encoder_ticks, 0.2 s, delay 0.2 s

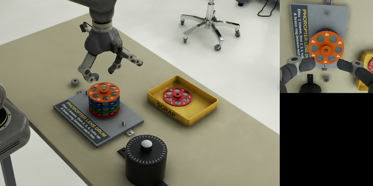R joints 9 -4 -15 122 -22 73 -37, 404 -156 156, 0 0 -100, 99 -11 0, 40, tips 0 -33 158, 30 123 159, 0 31 160, -30 125 157. Torso joints 656. Camera -417 -1040 1043, 59 52 -62, 68 -73 3
2146,1997,1876,3436,1801,2881,1628,40,0,-33,158,30,123,159,0,31,160,-30,125,157,656

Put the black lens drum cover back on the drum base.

2146,1997,1876,3436,1802,2881,1628,110,0,-77,178,30,125,156,0,74,180,-30,125,157,656
